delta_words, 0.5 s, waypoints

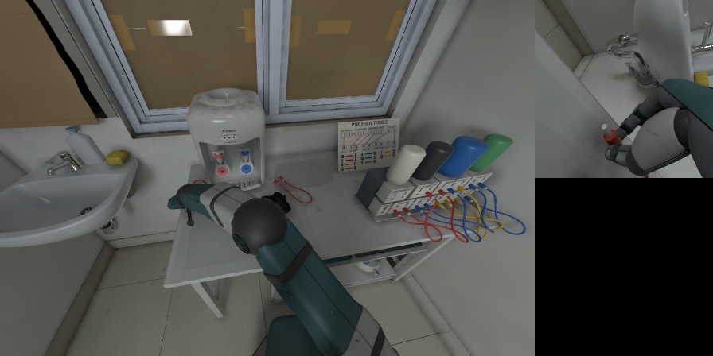R -351 617 499, 8 86 50, -99 3 12, 0, tips 15 36 124, 16 60 126, 6 44 64. Base. Camera 1397, 0 66 75, 100 0 0

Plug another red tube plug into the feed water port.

R right 47 up 17 near 100 ccw 10 tipright 9 close 1t504528487i506468484m500501499 B500500500
